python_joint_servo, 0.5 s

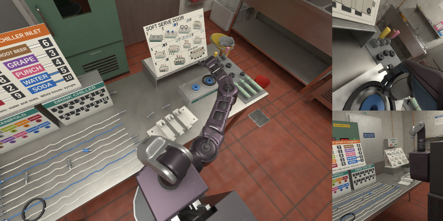R joints 89 65 -104 47 62 -66 65, 476 -645 900, -11 -5 -99, 25 -97 2, 2, tips 12 32 104, 20 46 105, 5 47 105, -9 36 47, -18 35 42. Torso joints 618. Base. Camera 5 58 1703, 42 -30 -86, -52 -85 4
arm.servo_j([1.561, 1.141, -1.809, 0.817, 1.074, -1.152, 1.141])
arm.gripper.move(0.002)
arm.move_thumb(0.012, 0.032, 0.104)
arm.move_index(0.020, 0.046, 0.105)
arm.move_middle(0.005, 0.047, 0.105)
arm.move_ring(-0.009, 0.036, 0.047)
arm.move_little(-0.018, 0.035, 0.042)
torso.move(0.618)
base.move(0.000, 0.000, 0.000)

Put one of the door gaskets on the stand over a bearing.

arm.servo_j([1.550, 1.232, -1.786, 0.937, 1.062, -1.088, 1.225])
arm.gripper.move(0.000)
arm.move_thumb(0.014, 0.043, 0.100)
arm.move_index(0.019, 0.041, 0.103)
arm.move_middle(0.005, 0.042, 0.103)
arm.move_little(-0.018, 0.035, 0.043)
